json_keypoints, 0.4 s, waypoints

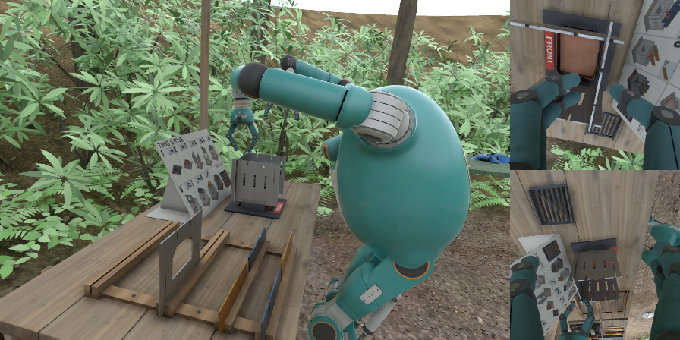R 424 -352 343, 0 20 -98, -100 0 0, 126, tips 0 -75 146, 12 74 147, -12 74 147. L 494 -49 235, -8 -2 -100, 98 18 -8, 33, tips 0 26 145, 12 -25 147, -12 -25 146. Base. Camera 111 1024 448, 28 -92 -25, -95 -31 6
{"right": {"points": [424.5, -375.9, 460.8, 497.4, -351.4, 343.2, 351.3, -352.1, 343.3], "thumb": [0.0, -75.5, 145.6], "index": [11.5, 73.9, 146.7], "middle": [-11.5, 73.9, 146.9]}, "left": {"points": [503.2, -46.7, 354.6, 519.9, -44.3, 232.9, 467.7, -54.0, 237.2], "thumb": [0.0, 25.6, 145.2], "index": [11.5, -24.8, 146.9], "middle": [-11.5, -24.6, 146.3]}, "base": [0.0, 0.0, 0.000]}

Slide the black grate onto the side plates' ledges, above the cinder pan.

{"right": {"points": [424.8, -376.3, 460.6, 497.7, -351.5, 343.0, 351.6, -352.3, 343.1], "thumb": [0.0, -75.4, 145.7], "index": [11.5, 73.8, 146.8], "middle": [-11.5, 73.5, 147.0]}, "left": {"points": [503.6, -47.0, 354.6, 520.2, -44.4, 232.8, 468.0, -54.1, 237.2], "thumb": [0.0, 25.8, 145.2], "index": [11.5, -24.7, 147.0], "middle": [-11.5, -24.3, 146.2]}, "base": [-10.8, -56.9, 0.159]}
